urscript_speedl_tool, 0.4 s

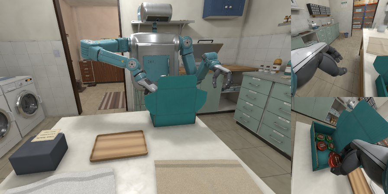R 30 284 655, 2 100 3, 79 0 -62, 30, tips 15 15 124, 15 76 125, 6 45 63. L 403 210 695, -37 79 -50, -73 8 67, 32, tips 15 -23 125, 21 -70 125, 4 -70 125. Base. Camera 384, -1 35 94, 100 2 0

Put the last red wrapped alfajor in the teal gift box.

speedl(in_tool([0.080, 0.089, 0.007, 0.00, 0.00, 0.00]), a=5) # right
rq_move(215) # right
set_thumb([0.000, 0.000, 0.000]) # right
set_index([0.000, 0.000, 0.000]) # right
set_middle([0.000, 0.000, 0.000]) # right
speedl(in_tool([0.000, 0.000, 0.000, 0.00, 0.00, 0.00]), a=5) # left
rq_move(171) # left
set_thumb([0.000, 0.000, 0.000]) # left
set_index([0.000, 0.000, 0.000]) # left
set_middle([0.000, 0.000, 0.000]) # left
set_base([0.000, 0.000, 0.000])
